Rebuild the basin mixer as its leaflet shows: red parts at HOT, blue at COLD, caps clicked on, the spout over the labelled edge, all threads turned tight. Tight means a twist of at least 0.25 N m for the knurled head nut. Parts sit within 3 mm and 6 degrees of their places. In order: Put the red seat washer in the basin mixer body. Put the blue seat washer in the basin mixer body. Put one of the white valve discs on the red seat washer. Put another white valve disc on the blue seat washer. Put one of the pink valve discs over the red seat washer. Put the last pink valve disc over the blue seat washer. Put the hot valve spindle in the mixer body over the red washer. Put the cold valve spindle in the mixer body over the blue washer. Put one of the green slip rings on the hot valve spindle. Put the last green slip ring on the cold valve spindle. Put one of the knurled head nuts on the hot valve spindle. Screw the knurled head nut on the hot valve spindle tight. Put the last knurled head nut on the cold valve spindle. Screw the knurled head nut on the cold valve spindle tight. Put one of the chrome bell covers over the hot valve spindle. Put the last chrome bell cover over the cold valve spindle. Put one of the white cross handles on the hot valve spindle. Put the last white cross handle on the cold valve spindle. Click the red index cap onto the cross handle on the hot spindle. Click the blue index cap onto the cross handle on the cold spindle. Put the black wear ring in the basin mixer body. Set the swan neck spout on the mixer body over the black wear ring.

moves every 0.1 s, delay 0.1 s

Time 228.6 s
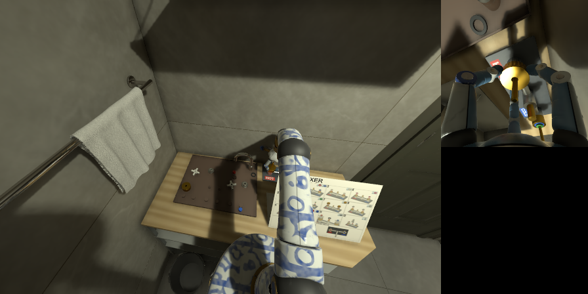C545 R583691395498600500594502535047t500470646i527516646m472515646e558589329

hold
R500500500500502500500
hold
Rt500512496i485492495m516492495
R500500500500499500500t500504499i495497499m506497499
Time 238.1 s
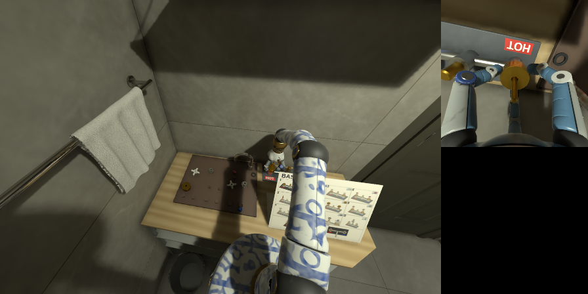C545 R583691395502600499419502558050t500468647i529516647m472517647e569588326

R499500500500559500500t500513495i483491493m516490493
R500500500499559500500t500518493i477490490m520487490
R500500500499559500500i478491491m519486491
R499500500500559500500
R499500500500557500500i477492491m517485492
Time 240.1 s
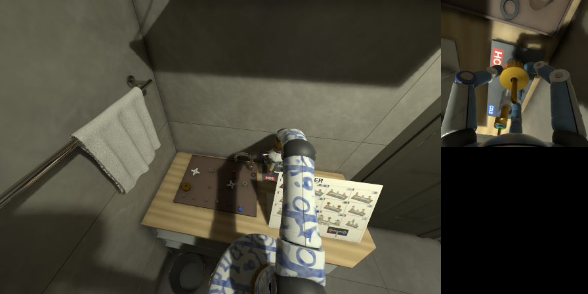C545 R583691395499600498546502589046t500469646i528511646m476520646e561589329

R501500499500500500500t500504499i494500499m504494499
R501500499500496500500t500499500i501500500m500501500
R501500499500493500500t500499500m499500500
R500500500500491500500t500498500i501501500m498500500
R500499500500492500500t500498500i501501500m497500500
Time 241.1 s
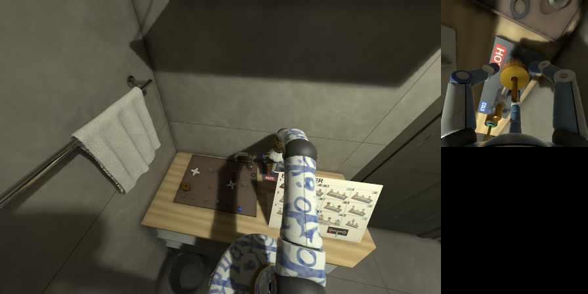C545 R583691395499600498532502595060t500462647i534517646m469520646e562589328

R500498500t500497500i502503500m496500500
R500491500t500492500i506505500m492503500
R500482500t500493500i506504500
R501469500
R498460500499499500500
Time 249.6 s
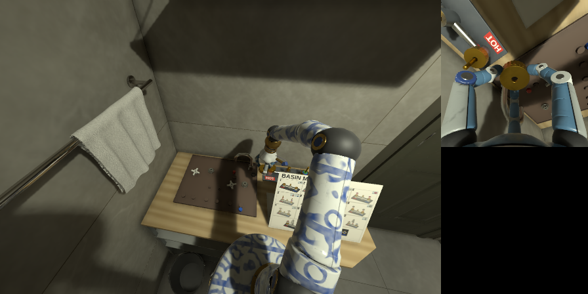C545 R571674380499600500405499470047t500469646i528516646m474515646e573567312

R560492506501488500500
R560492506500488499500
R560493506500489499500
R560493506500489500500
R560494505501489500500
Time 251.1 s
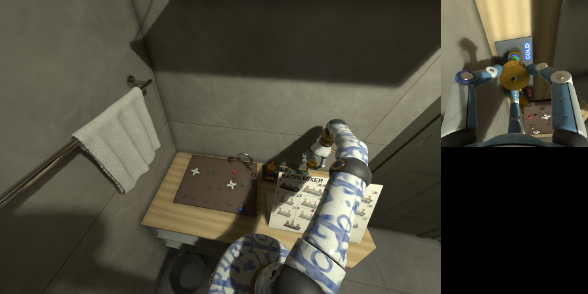C545 R632670385500600500424500435047t500469646i528516646m474515646e596595314

hold
hold
R499504499
R499508499
R499508499
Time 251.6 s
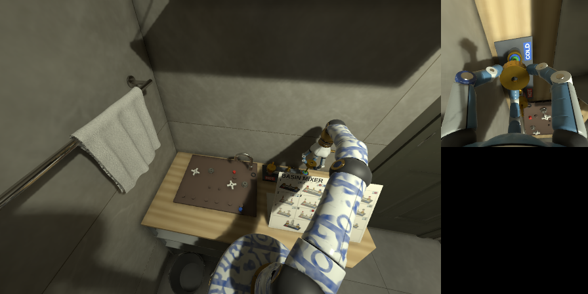C545 R632671385500600500424500435047t500469646i528516646m474515646e596595314

R499506499
R500506499
R500507500
R500509500
R500512500
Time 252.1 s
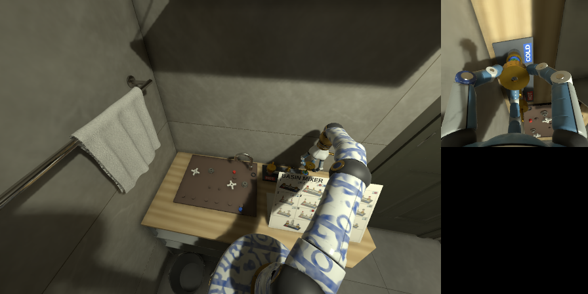C545 R632676385500600500424500435047t500469646i528516646m474515646e596597314

R500516500
R500519500
R500521500
R500520500
R500516500
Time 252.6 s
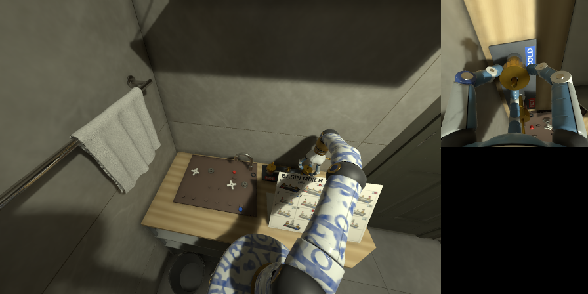C545 R632687385500600500424500435047t500469646i528516646m474515646e597602315

R500510500
R500506500i479488491m519489491
R500503500
R500501500
hold
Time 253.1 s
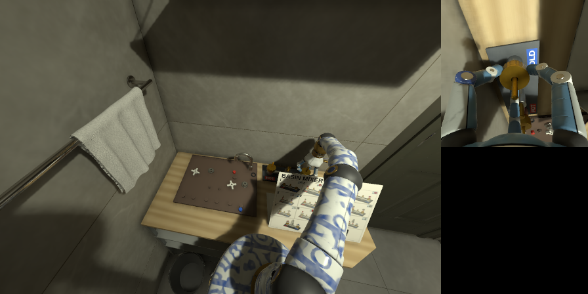C545 R632690385500600500424500435047t500469646i528516646m474515646e597604315

hold
R500499499500523500500
R500499499500546500500
R500499500500555500500
R500499500500556501500
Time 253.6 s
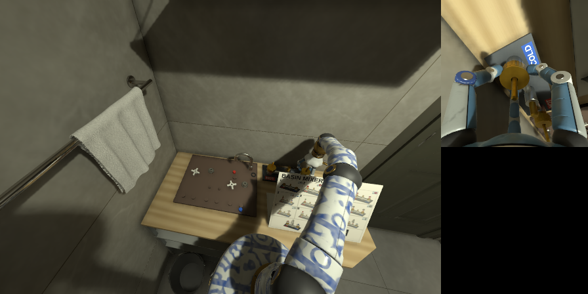C545 R632691385500600500404501472047t500469646i528516646m474515646e596603316

R500499499500556501500
R500499499499556500500
R499499499499557500500
R499499499500557500500
R499499499500556500500
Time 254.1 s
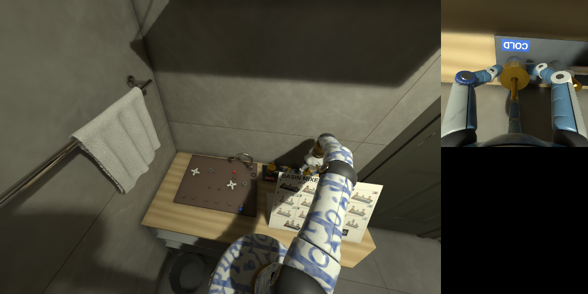C545 R632691385500600500427500568047t500469646i528516646m473515646e593603318

R499499500500556500500
R499499500500556500500
R499499500499556501500
R499499500499556501500
R499499500500556500500
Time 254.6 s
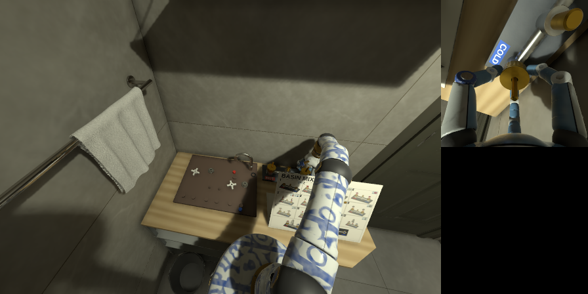C545 R632691385500600500531500595047t500469646i528516646m473515646e590603320

R498499500500556499500
R498499500499557500500
R499499500499557500500
R499499500500552500500
R499499500500533500500
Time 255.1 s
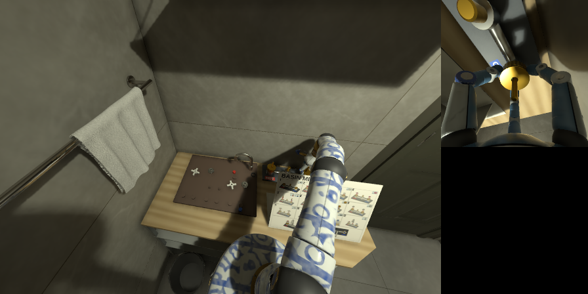C545 R632691385500600500595500531047t500469646i528516646m473515646e588603321

hold
hold
R499499501500500500500
hold
Rt500515495m521489491
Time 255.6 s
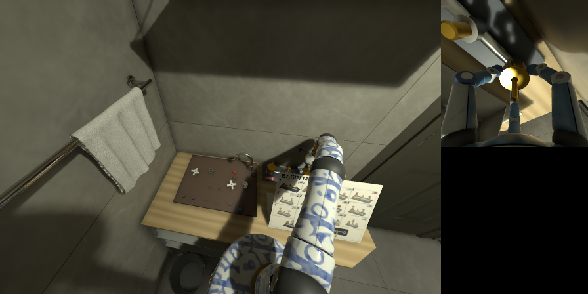C545 R632691385500600500599500511047t500469646i528516646m473515646e587603322

R499500501t500511497i484490494m516491494
Rt500504499i494497498m506497498
R499500500500498500500t500499500i501500500m499500500
R499500500500492500500t500499500i501501500m499501500
R499500500500485500500t500498500i501500500m499501500
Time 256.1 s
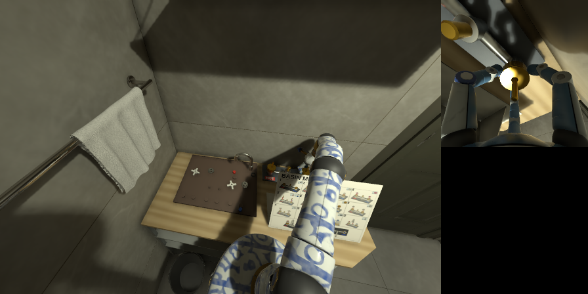C545 R632691385500600500599500516051t500467646i529518646m471516646e587602322

R500500500500469500500t500498500i502501500m499501500
R500500500500454500500t500496500i504502500m498502500
R500500500500447500500i503501500
R500499500500446500500
R500499500500446501500m499501500
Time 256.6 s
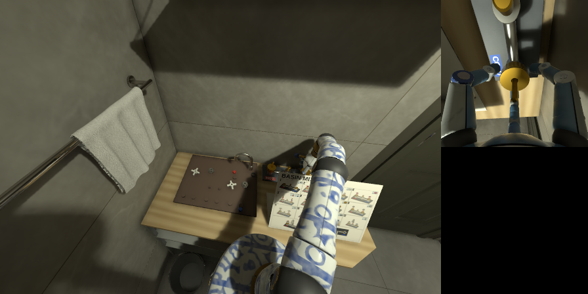C545 R632691385501600500566500576058t500463646i532519647m469518646e588602321

R500500500500446501500t500499500
R501500500501445500500
R500499500501445500500m499500500
R500499499500446500500
R500500500500446500500
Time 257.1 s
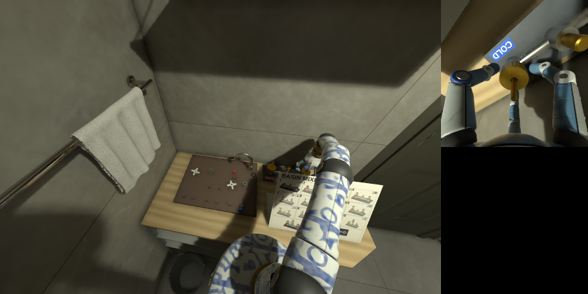C545 R632691385500600500471500596059t500462646i532519647m468519646e591602319

R500500500501446500500
R500500500501446500500
R500499500500445500500
R500499500500445500500
R500500499501446500500
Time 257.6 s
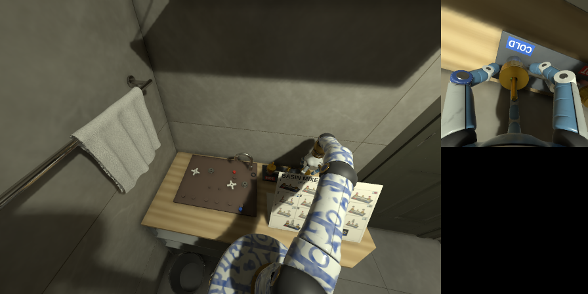C545 R632691385500600500404500527059t500462646i532519647m467518646e594603318

R500500500501446500500
R500500500501446500500
R500500500500449500500
R500500500500468500500
R500500500500488500500
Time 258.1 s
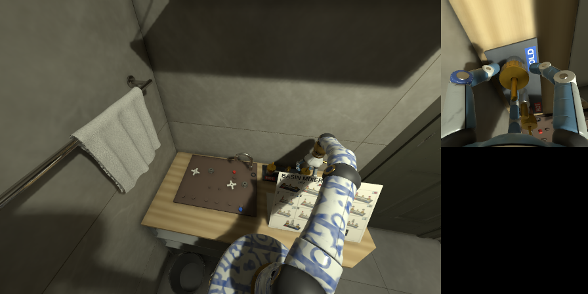C545 R632691385500600500424500435059t500462646i532519647m467518646e596605316

hold
hold
R500499500t500503500i498499500m502499500
R500499500500502500500t500505500i496498500m504498500
R500499500500507500500m504498500
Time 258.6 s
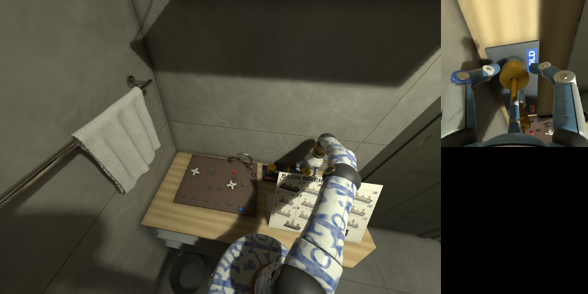C545 R632691385500600500425500434057t500464646i532518647m468518646e596605316

R500500500500515500500t500505500i496497500m504498500
R500500500500531500500t500499500i496497500m504498500
R500500500500546500500t500501500i499500500m501500500e499498500
R499500500500553500500t500507498i491497497m508495497
R500500500499554500500t500514496i484492494m515490494
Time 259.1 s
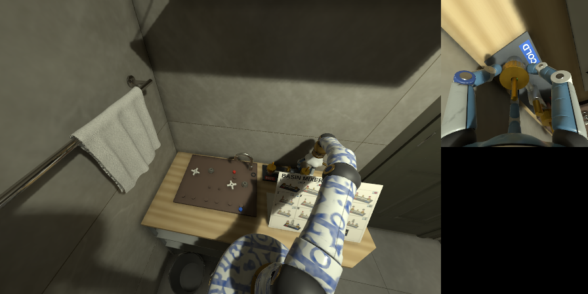C545 R632690385500600501400500492049t500467647i529515647m472517647e595603316

R499500500499554500500t500517494i478489491m521487491
R499500500499555500500
R499500500500555500500
R500500500500555500500
R500500500499555500500m520489491
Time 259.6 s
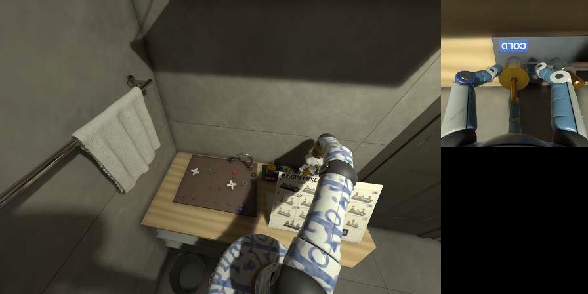C545 R632691385500600501432500573047t500469646i527514646m473516646e593602318

R500500500499554500500
R499500500500554500500
R499500500500555500500
R499500500499555500500
R499500500499554500500
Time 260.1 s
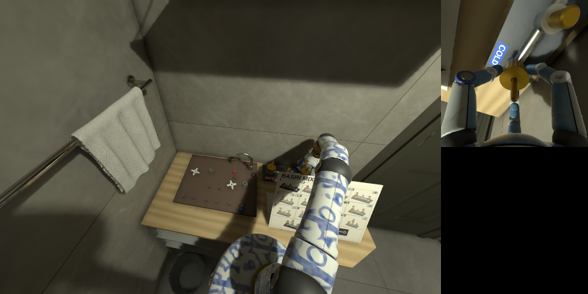C545 R632691385501600500526500597047t500469646i527514646m473516646e590602320

R499500500500554500500
R499500500500555500500
R499500500500555500500
R499500500499551501500
R500500500500532501500
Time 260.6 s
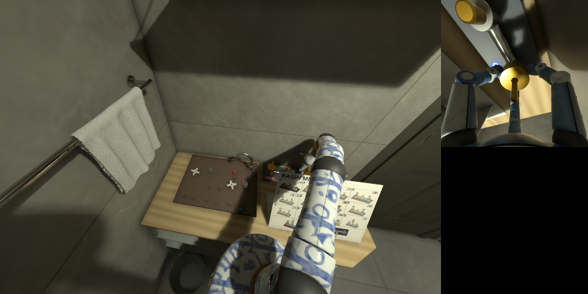C545 R632691385500600500598500522047t500469646i527515646m473517646e587603322

R499500500500512500500
hold
hold
Rt500511496i484492494m515491494
R499500500500498500500t500504499i495497499m505497499
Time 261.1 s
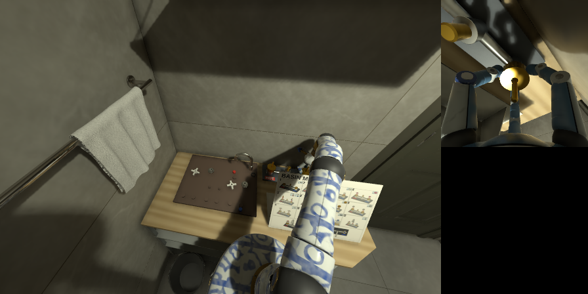C545 R632691385500600500599500511047t500469646i528515646m473517646e587603322

R499500500500493501500t500499500i501500500m499500500
R500500500500485501500i501500500m499500500
R500500500500469500500t500498500i502500500m499501500
R500500499500454500500t500497500
R500499499501447500500t500496500i503502500m498502500
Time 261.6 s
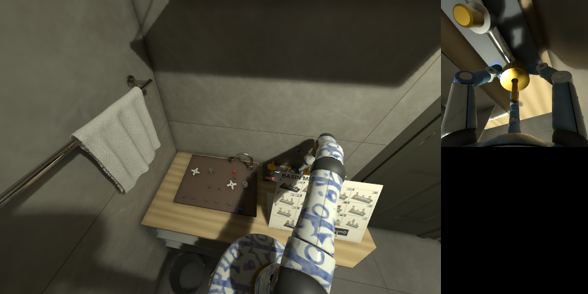C545 R632691385500600500590500543052t500467646i530516647m470518646e588603322

R501499500501446500500m498502500
R500499500500445500500t500498500
R500500500500445500500t500499500m499500500
R500500500500445500500t500499500i501501500
R500500500501446500500t500499500
